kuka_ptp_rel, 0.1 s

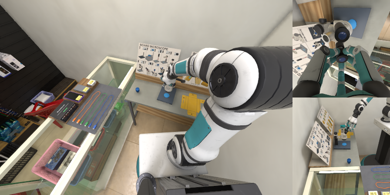R joints 1 4 129 -3 19 -103, 568 -15 265, 48 -3 -88, -21 97 -14, 26, tips 0 -19 147, 19 -6 146, 13 18 146, -13 18 146, -19 -6 147. Torso joints 762. Base. Camera 13 183 847, 57 -3 -82, -5 -100 0

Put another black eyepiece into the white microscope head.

PTP_REL {A1 0.11, A2 0.52, A3 -0.17, A4 0.13, A5 -0.35, A6 -0.22}
GRIP(11.2)
